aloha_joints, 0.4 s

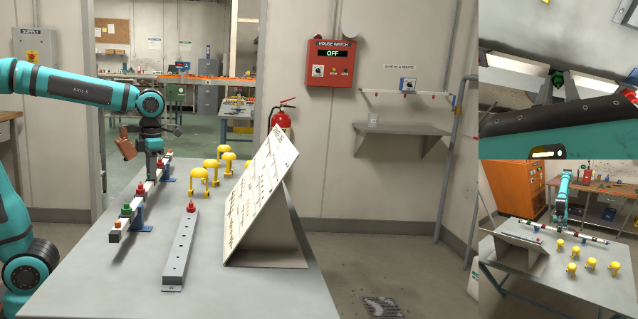R joints -23 -22 122 0 80 164, 400 141 89, 0 0 -100, 62 -78 0, 22. Camera 865 -1007 446, -16 96 -24, 98 17 4
[-0.393, -0.386, 2.138, 0.001, 1.388, 2.865, 0.20]

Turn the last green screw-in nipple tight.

[-0.394, -0.384, 2.135, 0.002, 1.390, 2.865, 0.29]
